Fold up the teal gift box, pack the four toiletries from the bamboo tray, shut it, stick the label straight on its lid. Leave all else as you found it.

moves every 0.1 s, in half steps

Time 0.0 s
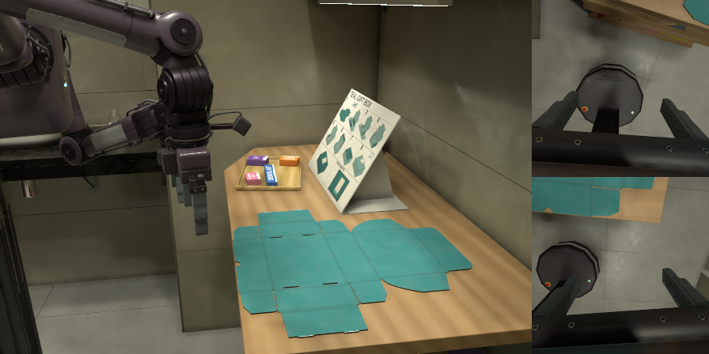C520 R468586438500600500528500404110e400489419 L440618547500600500529500404110e365595587

R496498501 L498498500
R496494501 L498494500
R496482501e504486499 L498484502e502484498
R498468502e504470499 L496468503e502468500
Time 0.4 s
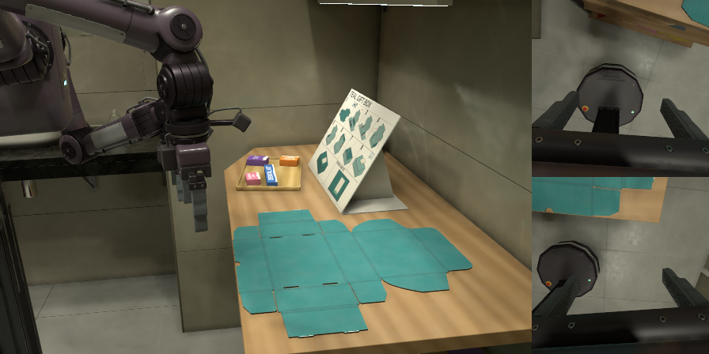C520 R468583437500600500528500404110e400488419 L440615547499600500529500404110e365594586

R496456503e504460501 L496456501e504458499
R496446501e502458502 L496448501e507458497
R496450501e502460502 L498450500e506458497
R496458503e504462499 L498458502e504458497
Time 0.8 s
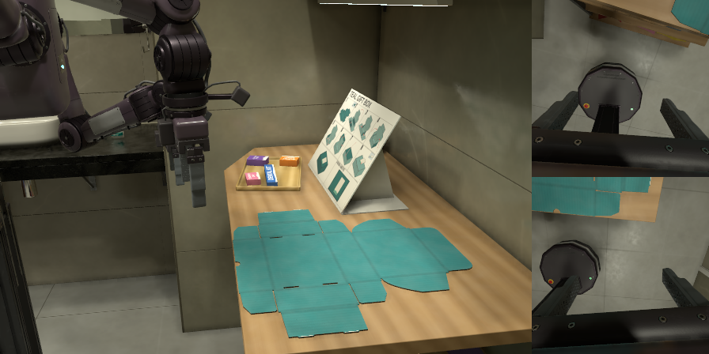C520 R468573437500600500528500404110e399479420 L440605547500600500529500404110e366585586

R496458503e504462499 L498460502e502458498
R498458500e504460501 L498460500e502458498
R496458501e504460501 L496458501e504458499
R496458501e504462499 L496460503e502458500
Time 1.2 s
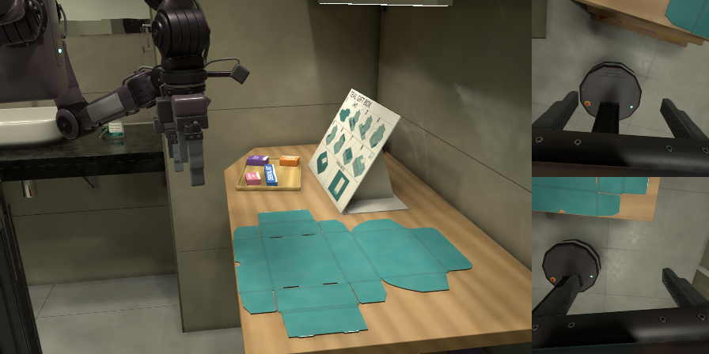C520 R468564437500600500528500404110e400470420 L440596547499600500529500404110e366576586

R496456503e504462499 L498458502e504458497
R496458503e504462499 L498460500e504458497
R496468501e506466499 L498468500e500460500
R496482501e508478499 L496482503e498472500
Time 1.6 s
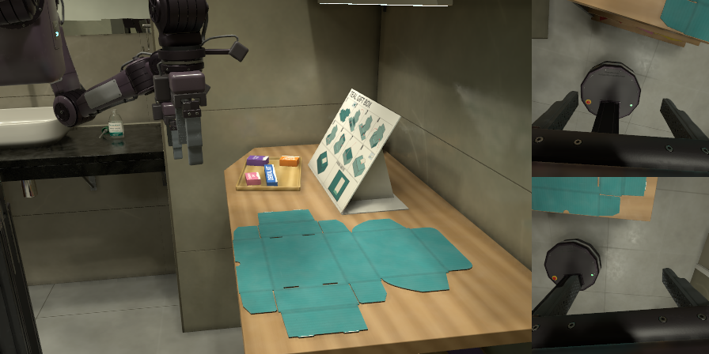C520 R468556437500600500528500404110e400461419 L440589547500600500529500404110e366567587

hold
hold
L498498500
hold
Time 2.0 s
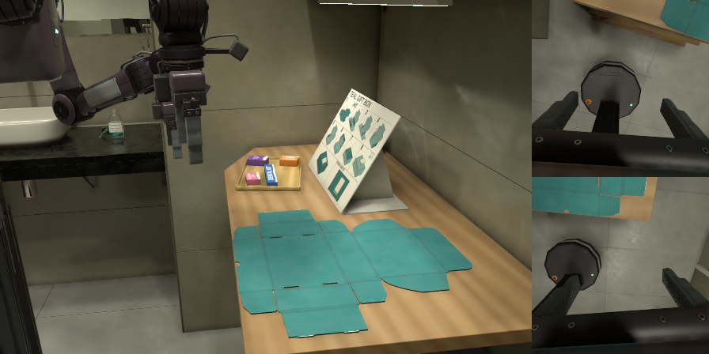C520 R468556437500600500528500404110e400460419 L440589547499600500529500404110e365566587

hold
B501498499
B505491496
B509482493
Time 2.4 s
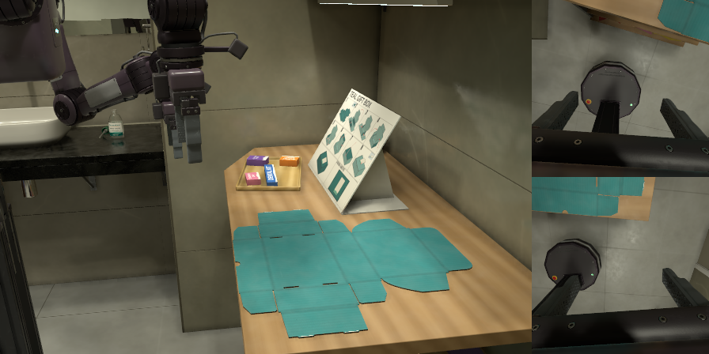C520 R468555435500600500528500404110e401460418 L442588545500600500528500404110e367565585

B514473490
B518466486
B521459483
B523454482
